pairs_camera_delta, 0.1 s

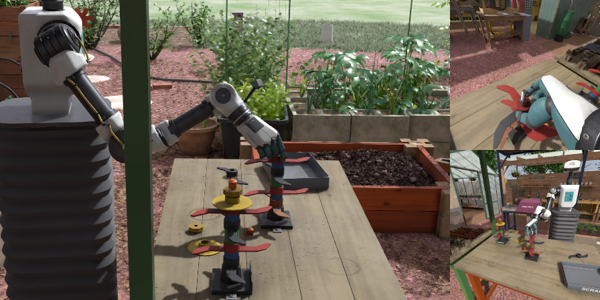R 144 17 1858, 39 74 54, 58 26 -78, 18, tips 15 24 124, 14 70 125, 6 44 65, -10 41 57, -21 40 52. Base. Camera 788, 1 -95 -31

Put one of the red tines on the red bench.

position x=+1 y=-23 z=-7 rotation rx=+0.0 ry=+0.1 rz=-0.1 grip=-15 thumb thumb_x=+2 thumb_y=+20 thumb_z=-5 index index_x=+4 index_y=-21 index_z=-6 middle middle_x=+0 middle_y=+1 middle_z=-2 ring ring_x=-1 ring_y=+1 ring_z=-1 little little_x=+0 little_y=+0 little_z=+0 | base forward=+0 left=+0 turn_left=+0.0
